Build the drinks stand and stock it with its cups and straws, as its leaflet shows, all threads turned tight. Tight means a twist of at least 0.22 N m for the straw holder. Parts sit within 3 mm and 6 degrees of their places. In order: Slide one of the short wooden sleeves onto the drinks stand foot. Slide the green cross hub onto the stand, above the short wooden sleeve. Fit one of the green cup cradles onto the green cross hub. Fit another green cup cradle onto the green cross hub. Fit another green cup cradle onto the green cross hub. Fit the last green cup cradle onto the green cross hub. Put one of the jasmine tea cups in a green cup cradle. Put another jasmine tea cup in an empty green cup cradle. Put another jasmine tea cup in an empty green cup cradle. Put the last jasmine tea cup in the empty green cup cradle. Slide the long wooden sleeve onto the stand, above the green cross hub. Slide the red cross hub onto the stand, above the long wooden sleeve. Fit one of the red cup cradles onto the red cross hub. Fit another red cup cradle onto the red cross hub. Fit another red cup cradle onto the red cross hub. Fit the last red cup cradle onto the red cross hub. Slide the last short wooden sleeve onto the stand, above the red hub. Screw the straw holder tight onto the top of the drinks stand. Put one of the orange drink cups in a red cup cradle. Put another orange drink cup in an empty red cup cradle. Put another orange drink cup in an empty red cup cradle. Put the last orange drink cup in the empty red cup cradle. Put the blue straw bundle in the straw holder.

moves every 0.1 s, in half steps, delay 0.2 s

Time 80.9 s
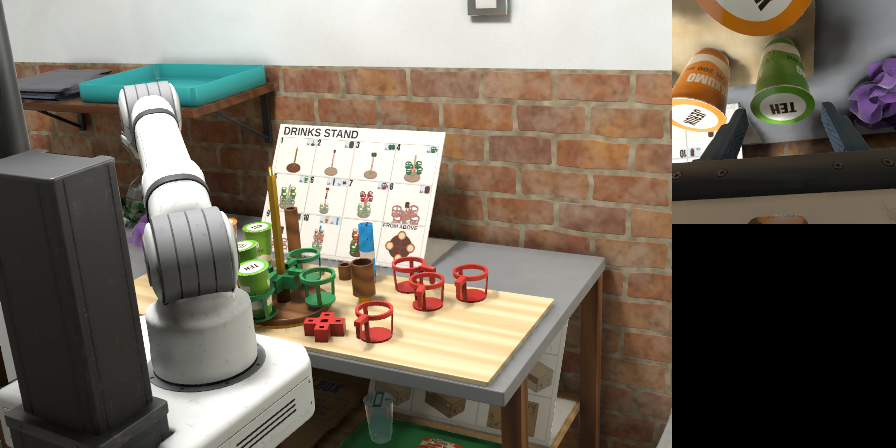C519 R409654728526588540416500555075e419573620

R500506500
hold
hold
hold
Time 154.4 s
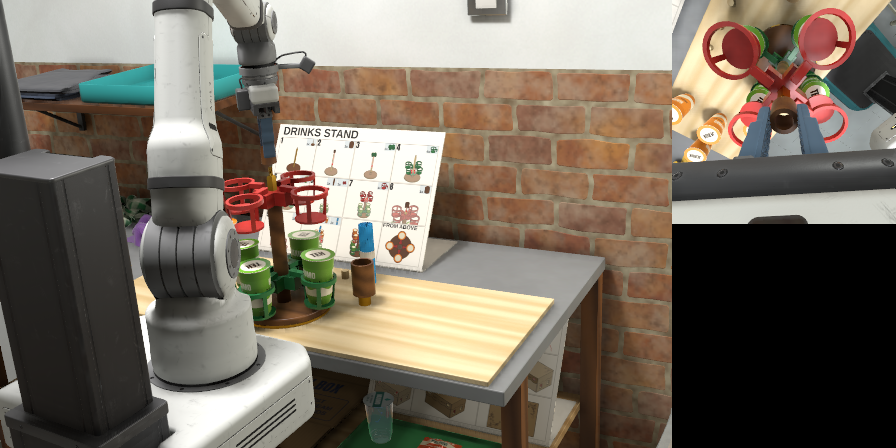C519 R464601646501600500520500402025e451509560

R502516500
R502522500
R500526500
R500526500
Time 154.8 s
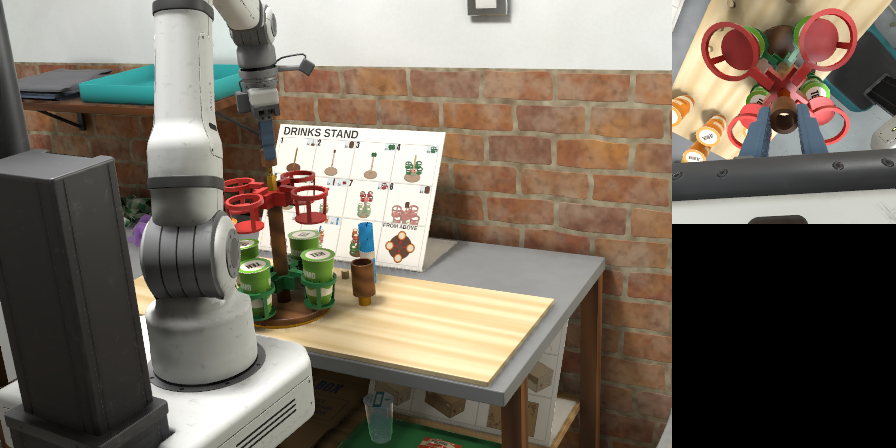C519 R464602646502600500520500402025e451509561

R500526500
R500526500
R500528500
R500526500
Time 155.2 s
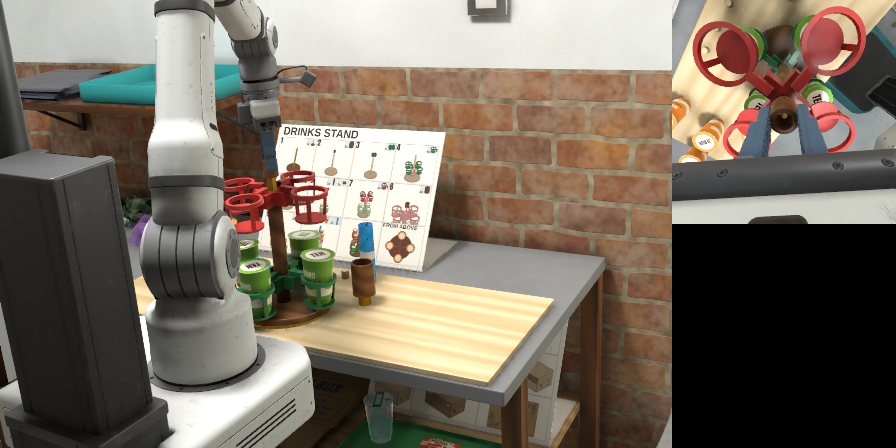C519 R464608646502600500520500402025e451510563

R500520500
R500510500500500500514
R500506498
hold
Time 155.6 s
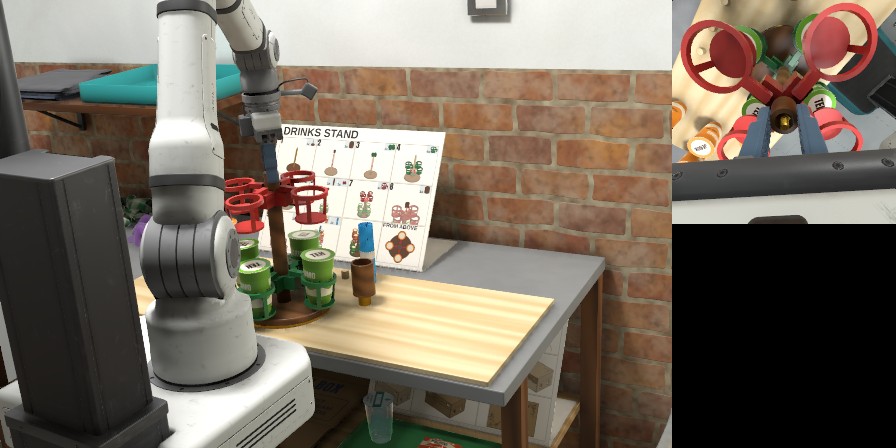C519 R464613646502600500520500402025e452510565

hold
R500500500
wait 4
R500492500
R500482500
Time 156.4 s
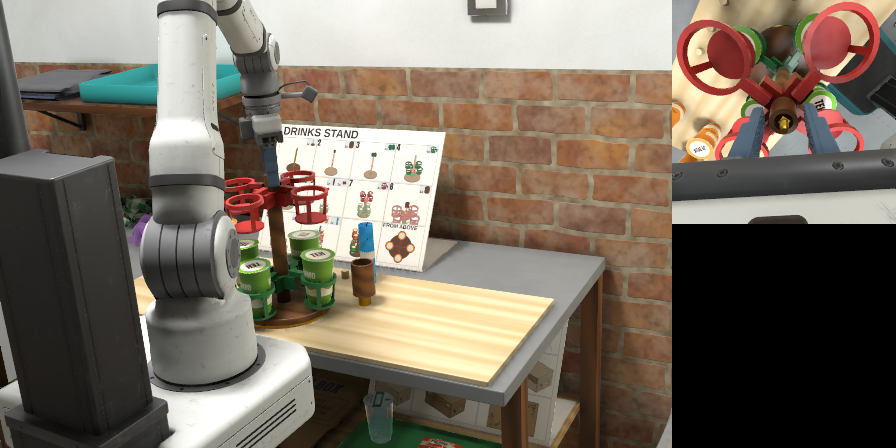C519 R464614646502600500520500402039e452511566

R504472501
R514466500
R544468503
R578476504500498500500
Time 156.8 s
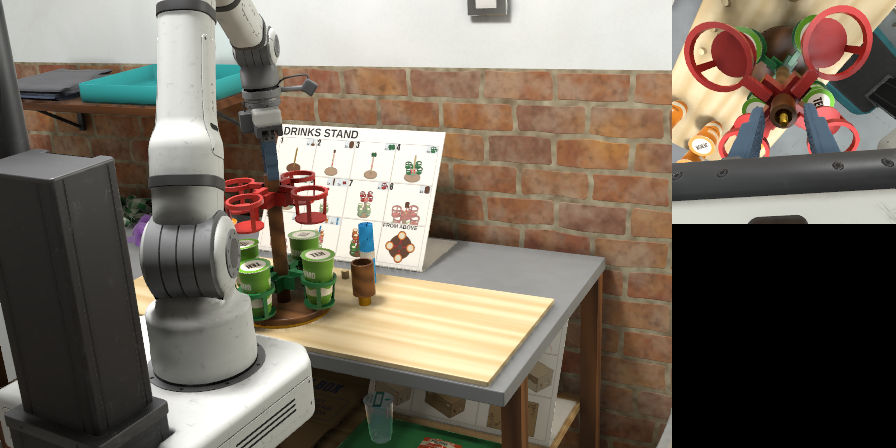C519 R465610646502600500520500402039e452510565

R610494510500492500500
R625514515500486502500
R618536511500482502500
R601556503500482502505
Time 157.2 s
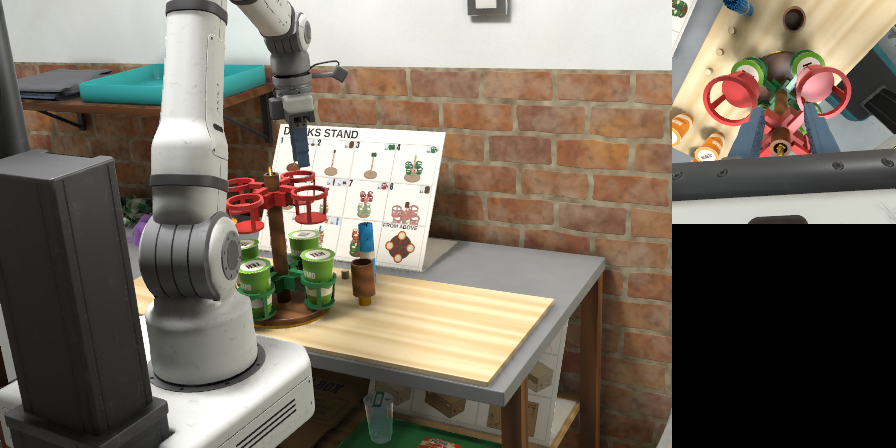C519 R482607647502600500524500403039e456511565

R570582492500484500500
R544606486500490500512
R524624485
R512628490
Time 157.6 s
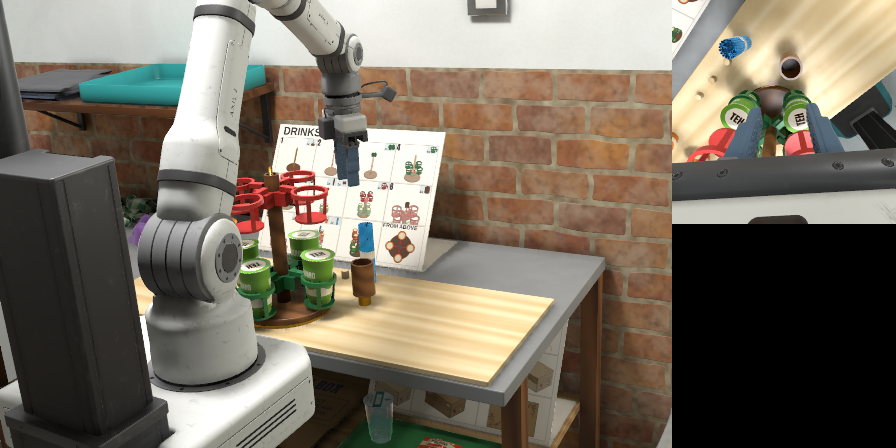C519 R500620647500600500535500406049e466516573

R505610493
R501584496
R500564498
R500552500502500500503
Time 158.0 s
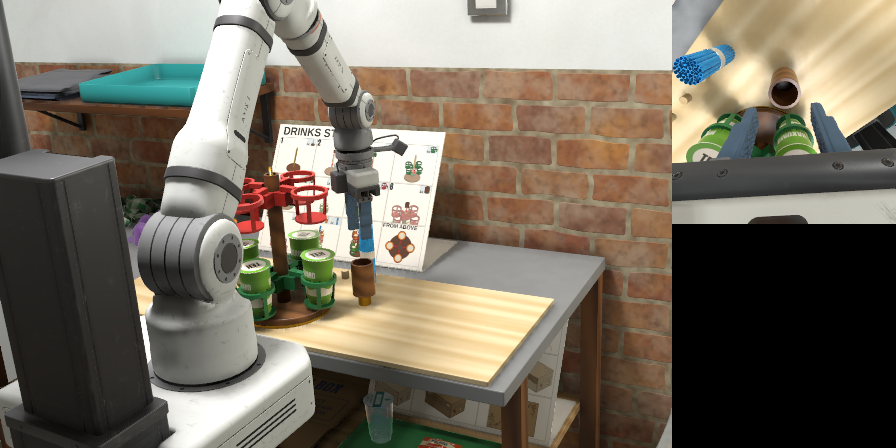C519 R503644646500600500535500407053e472523582

R500532500
hold
hold
hold
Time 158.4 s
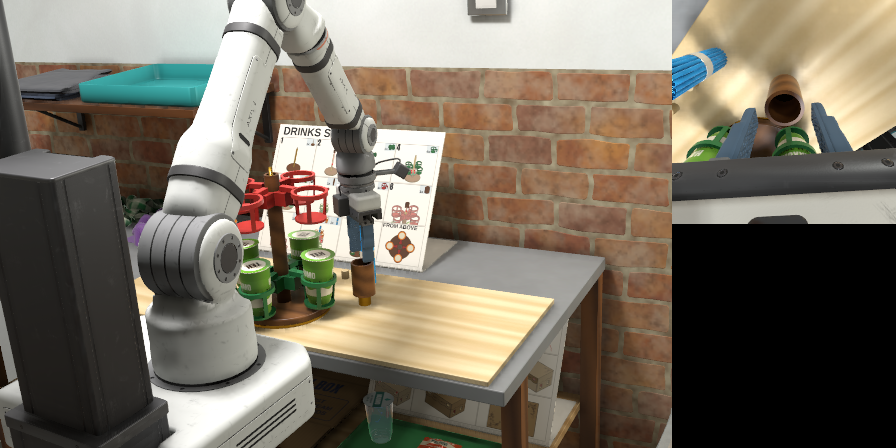C519 R503653646500600500535501407056e475528587

hold
hold
R500508500
R500520500
R500538500
